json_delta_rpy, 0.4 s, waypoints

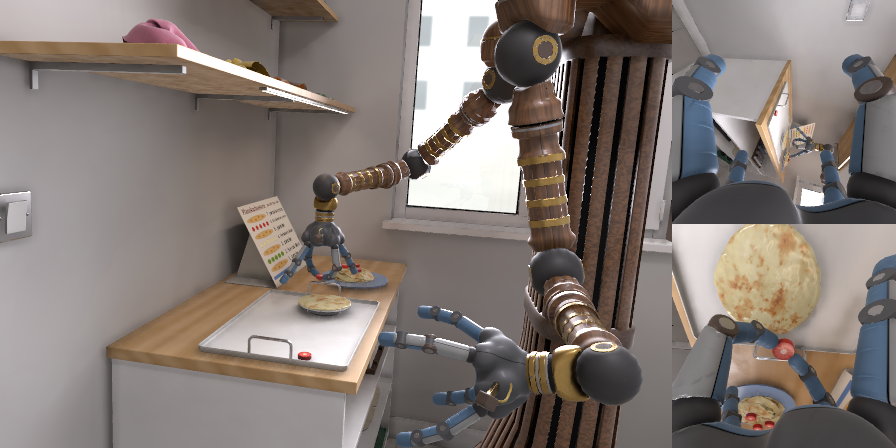R 576 -179 84, 1 0 -100, 78 -63 1, 28, tips 0 -24 163, 137 0 165, 0 23 162, -135 0 166. L 239 561 143, 92 -31 -25, 39 62 68, 195, tips 0 110 179, 110 0 179, 0 -110 179, -110 0 179. Base. Camera 213 1417 512, 20 -97 -16, -98 -21 5

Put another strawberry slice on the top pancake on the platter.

{"right": {"position": {"x": -36.8, "y": -141.9, "z": 0.1}, "rotation": {"roll": -0.1, "pitch": 0.9, "yaw": 20.1}, "grip": 0.13, "thumb": {"thumb_x": 0.0, "thumb_y": 0.8, "thumb_z": -0.2}, "index": {"index_x": 2.3, "index_y": 0.0, "index_z": -1.4}, "middle": {"middle_x": 0.0, "middle_y": -1.1, "middle_z": -0.4}, "ring": {"ring_x": 0.1, "ring_y": 0.0, "ring_z": 0.1}}, "left": {"position": {"x": -0.1, "y": -0.5, "z": 0.1}, "rotation": {"roll": 0.1, "pitch": 0.1, "yaw": 0.0}, "middle": {"middle_x": 0.4, "middle_y": 0.2, "middle_z": 0.0}}, "base": {"forward": 0.1, "left": 0.0, "turn_left": 0.0}}
